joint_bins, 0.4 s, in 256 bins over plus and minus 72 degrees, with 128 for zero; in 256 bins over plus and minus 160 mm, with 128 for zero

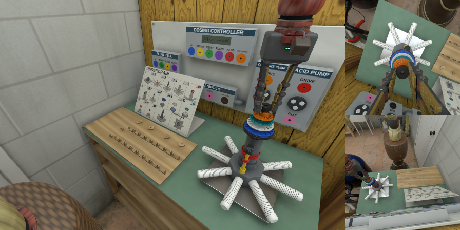R joints 36 24 21 70 0 65 -49, 577 -396 336, 0 0 -100, -22 98 0, 28. Torso joints 289. Base. Camera 112 -348 571, 73 39 -56, 45 -89 -3

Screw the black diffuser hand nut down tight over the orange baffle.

128 128 128 128 128 128 213 38 128 128 128 128
